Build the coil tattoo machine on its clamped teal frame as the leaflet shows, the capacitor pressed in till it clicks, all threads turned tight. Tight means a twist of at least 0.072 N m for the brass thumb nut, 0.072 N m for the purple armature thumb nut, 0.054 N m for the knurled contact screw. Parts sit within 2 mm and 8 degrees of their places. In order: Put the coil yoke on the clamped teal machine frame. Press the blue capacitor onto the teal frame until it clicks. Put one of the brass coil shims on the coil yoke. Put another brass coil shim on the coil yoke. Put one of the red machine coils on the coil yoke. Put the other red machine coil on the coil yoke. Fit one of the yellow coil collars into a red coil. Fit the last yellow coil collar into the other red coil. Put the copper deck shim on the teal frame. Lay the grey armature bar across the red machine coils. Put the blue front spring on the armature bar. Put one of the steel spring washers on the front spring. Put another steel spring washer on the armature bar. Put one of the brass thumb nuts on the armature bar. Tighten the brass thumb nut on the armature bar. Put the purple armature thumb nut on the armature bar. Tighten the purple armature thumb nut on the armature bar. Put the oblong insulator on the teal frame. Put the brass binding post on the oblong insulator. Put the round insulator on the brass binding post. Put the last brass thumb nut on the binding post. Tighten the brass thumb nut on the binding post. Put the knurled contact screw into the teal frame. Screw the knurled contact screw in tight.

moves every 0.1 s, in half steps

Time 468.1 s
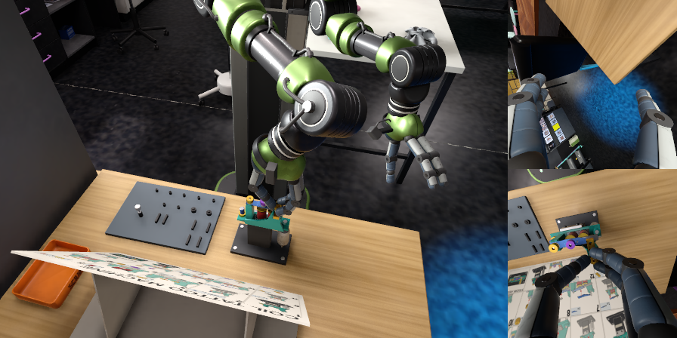C545 R511620348504600498594495466001t500489645i512505646m488508647e484546418 L584628372521572434479569569126t500575645i512426647m488426647e550583479

Rt500497500i500503500m500503500
Rt500496500i500505500m500504500
Rt500495500i500509500m500506499
Rt500498500i500510501m500506499
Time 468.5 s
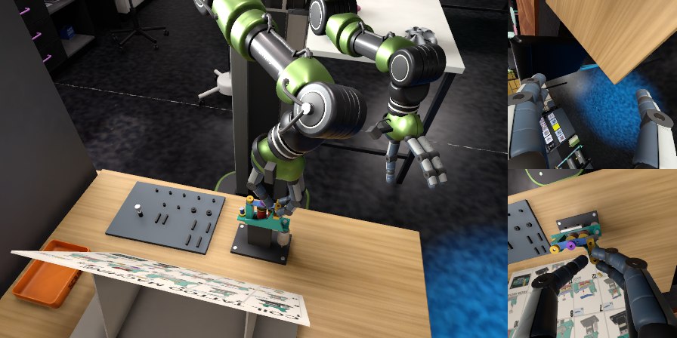C545 R510620348504600498593495464009t500484645i512509645m488513647e484546418 L584628372521572434479569569126t500575645i512426647m488426647e550583479

Ri500510501
Ri500507501m500501500
R500496504i500501500
R500494504i500498500
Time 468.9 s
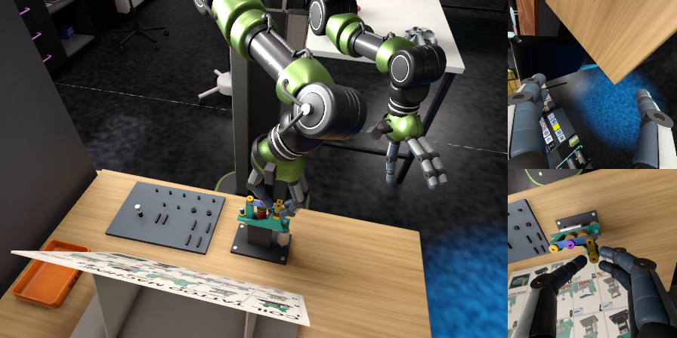C545 R510619348504600498593495464016t500484645i512518646m488516646e484545417 L584628372521572434479569569126t500575645i512426647m488426647e550583479

R499494503500466500500i500497500
R498496501500418500500
R498498501500378500500
R496498502500358500500
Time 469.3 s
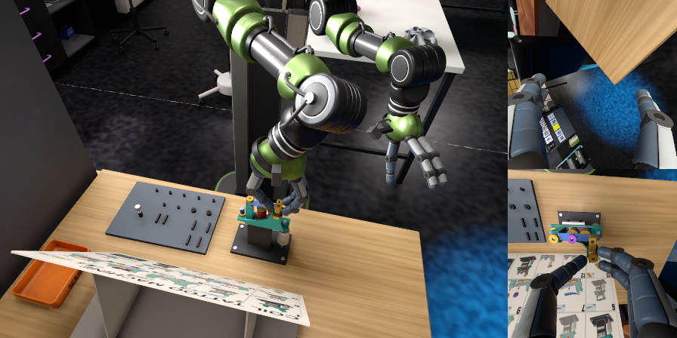C545 R511619347506600500600494499015t500484645i512516646m488515646e483551422 L584628372521572434479569569126t500575645i512426647m488426647e550583479

R498498501500352500500
R498498501498350501500
R498498501498348501500
R498498501498348501500i500499500m500499500
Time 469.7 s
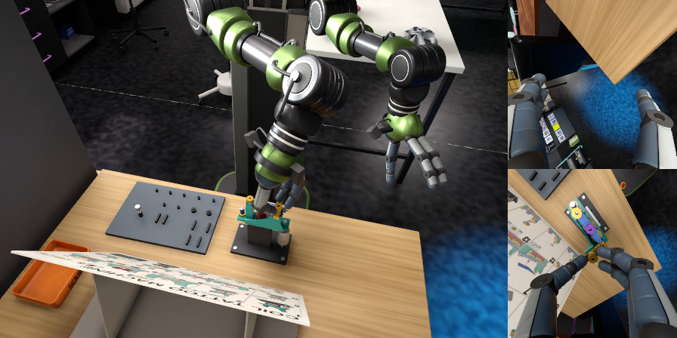C545 R511619347504600505565494576015t500484645i512515646m488515646e477563433 L584628372521572434479569569126t500575645i512426647m488426647e550583479

R500500500497348499500t500504500i500495500m500496500
R502502499497350499500
R499502498497386499500i500495500m500496500
R500500500497434497500t500498500i500495500m500496500
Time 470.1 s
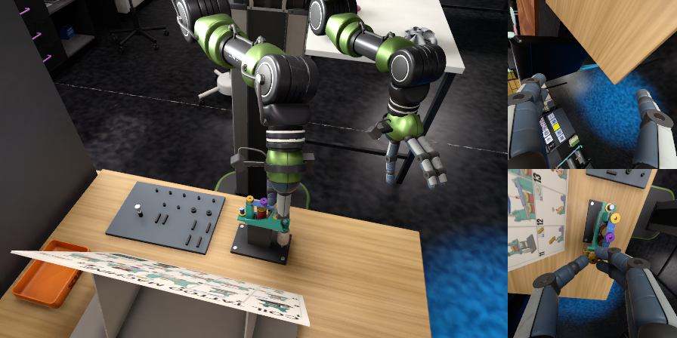C545 R511619347499600506495493600009t500486645i512512647m488512646e471569438 L584628372521572434479569569126t500575645i512426647m488426647e550583479

Ri500495500m500496500
R499500503499494498500i500495500m500501500
R499500503500534500500t500503499i500498499m500498499
R497500503500582500500t500509497i500495497m500495497
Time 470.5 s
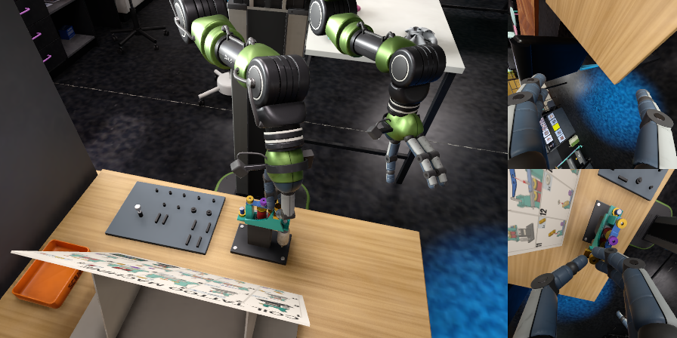C545 R511619347499600505480495598008t500485645i512507647m488511647e470569439 L584628372521572434479569569126t500575645i512426647m488426647e550583479

R497500503500622500500t500513495i500492495m500491496
R496498502498642501500m500491496
R497498503498650501500t500510496i500494497m500492497
R495496504498652501500i500498499
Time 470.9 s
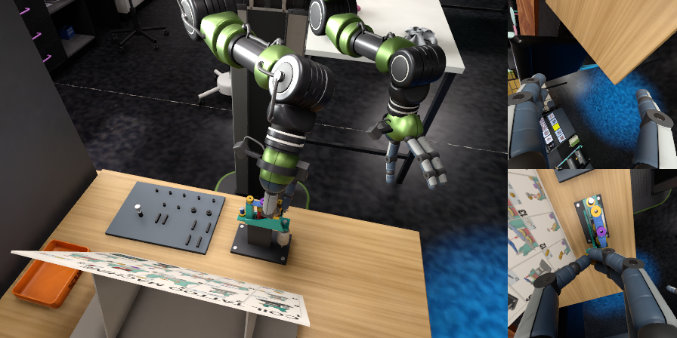C545 R511620347502600506542494591000t500489644i512503644m488509645e475565435 L584628372521572434479569569126t500575645i512426647m488426647e550583479

R496496506498654501500i500499500m500491497
R498496505499654503500
R500496504501654502500
R500496504501650502500t500508497
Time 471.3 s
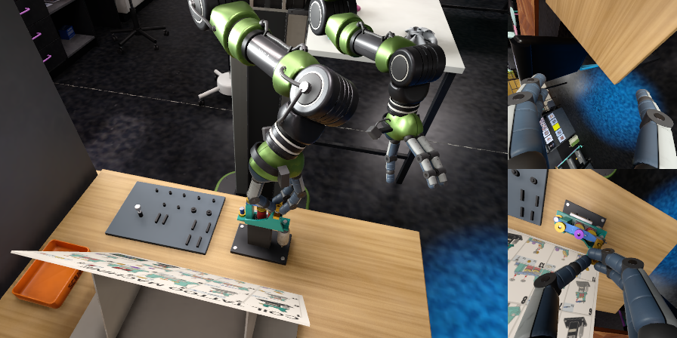C545 R510620348507600500599494515000t500490644i512502644m488509646e481555425 L584628372521572434479570569126t500575645i512426647m488426647e550583479

R498496505502616504500t500504498m500496498
R497496503502570504500t500500499i500501500m500501500
R496494502t500498500i500502500m500502500
R496492502500506500500t500498500i500504500m500503500
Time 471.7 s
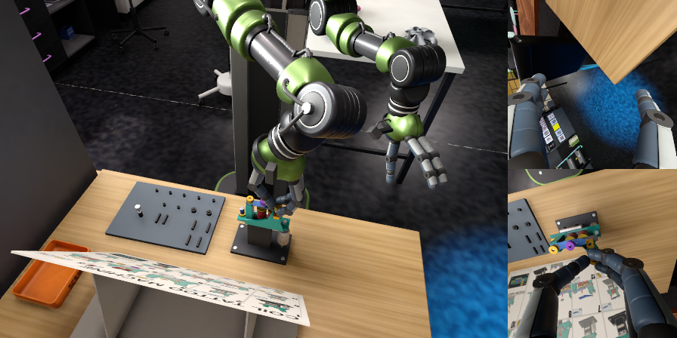C545 R511620348504600498593495464001t500488644i512502643m488510646e484546418 L584628372521572434479569569126t500575645i512426647m488426647e550583479

R498492501500466500500
R497494499500420500500t500499500
R497496499502378499500i500503501
R497498499500358500500
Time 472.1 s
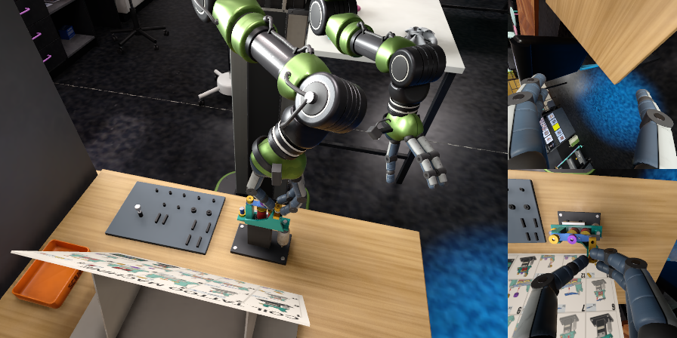C545 R511619348506600500600494499006t500486644i512505643m488512646e483552422 L584628372521572434479569569126t500575645i512426647m488426647e550583479

R497498499500350500500
R497500499498350501500
R498500501498348501500
R498500501496348502500t500498502i500504503m500500501
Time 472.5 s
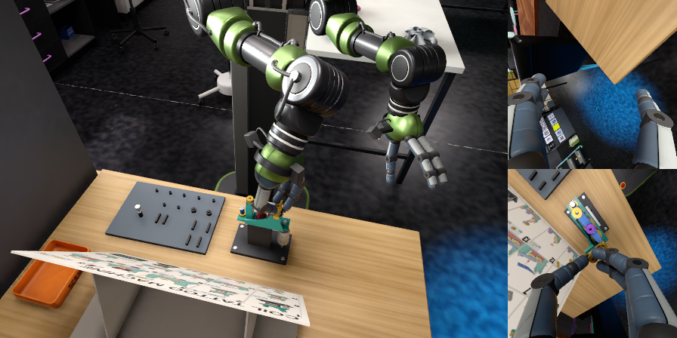C545 R511619347504600505565493576007t500486644i512507644m488513646e477563433 L584628372521572434479569569126t500575645i512426647m488426647e550583479

R500500500496348502500t500501502i500505503m500497501
R500500500497352499500t500502501i500504502
R500500500497386499500t500505500m500495500
R500502500497434499500t500506500m500494500
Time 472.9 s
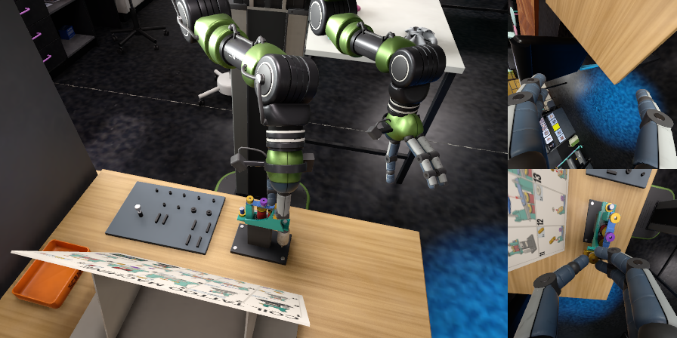C545 R511619347498600506487494599007t500487646i512512647m488510647e471569438 L584628372521572434479569569126t500575645i512426647m488426647e550583479

Rt500502499i500498499m500498499
R497500503499494498500t500505497i500494498m500494497
R495500504499534498500t500509495i500491497m500490495
R495500504499582498500t500510495i500491497m500490495
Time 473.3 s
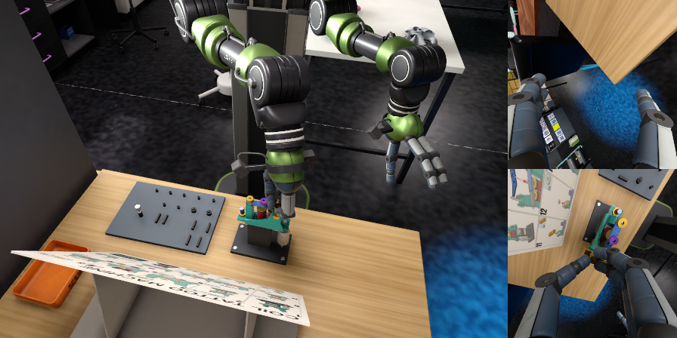C545 R511619347499600505480495598003t500489645i512509646m488509646e470569439 L584628372521572434479569569126t500575645i512426647m488426647e550583479

R494500502500622500500t500507497i500496498m500493497
R493498505500642500500i500497499
R495498504498648501500t500509496i500496498m500493497
R495498504498652501500t500510496i500495498m500492497
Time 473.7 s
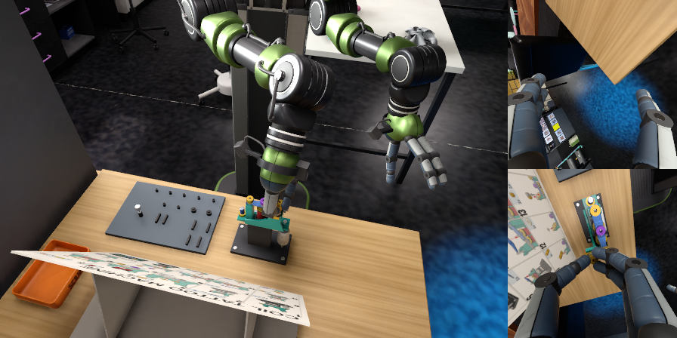C545 R511620347503600505552494585002t500489645i512508645m488508646e475565435 L584628372521572434479569569126t500575645i512426647m488426647e550583479

R496498506499652503500t500511495
R496498506501652502500i500494498
R499498507501652502500
R499496507501650502500t500509497m500495498
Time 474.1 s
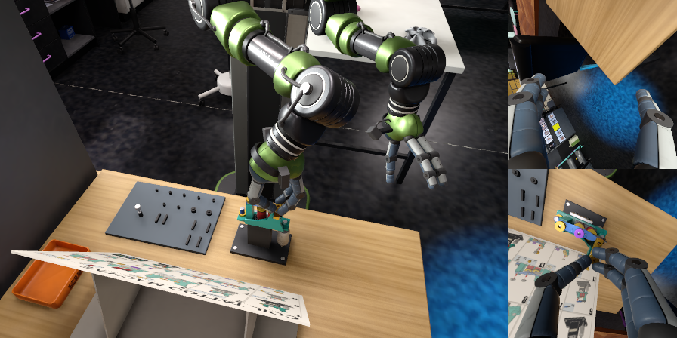C545 R510620347506600501597494525000t500490644i512508646m488506645e482554425 L584628372521572434479569569126t500575645i512426647m488426647e550583479

R499496507501616502500t500504499i500497499m500498499
Rt500499500i500500499m500501500
R500496504t500498500i500502500m500503500
R499492503t500497500i500503500m500503500
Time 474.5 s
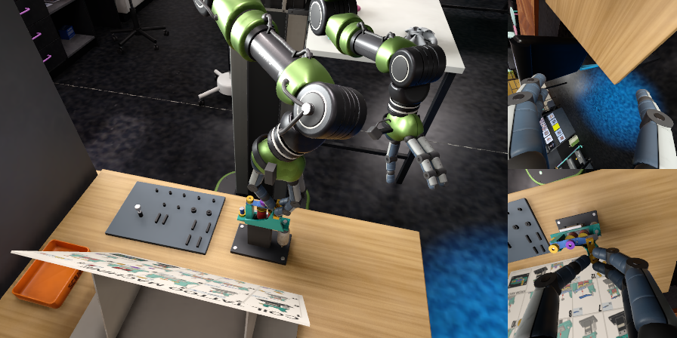C545 R510620348504600498593495464003t500488645i512509645m488507646e484546418 L584628372521572434479569569126t500575645i512426647m488426647e550583479

R499492503499466498500t500497500i500503500m500503500
R498494501499420498500m500503500
R498498501500378500500
R496498502501358502500t500501500i500501500m500504500
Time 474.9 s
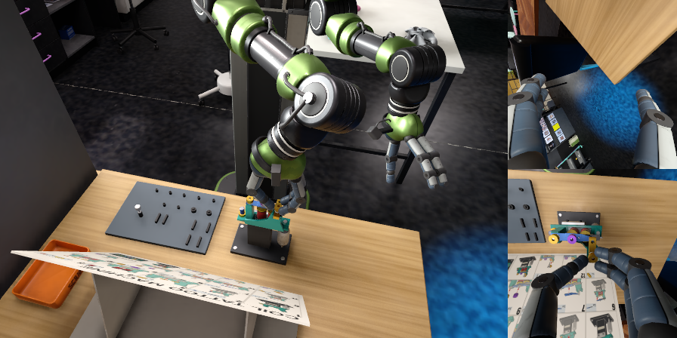C545 R511619348506600500600494499009t500485645i512512645m488510645e482552422 L584628372521572434479569569126t500575645i512426647m488426647e550583479

R498498501499350503500t500500501i500502501m500504501
R498498501498348501500t500499501i500502501
R498498501498348501500
R497498499498350501500t500501500i500500501m500500501
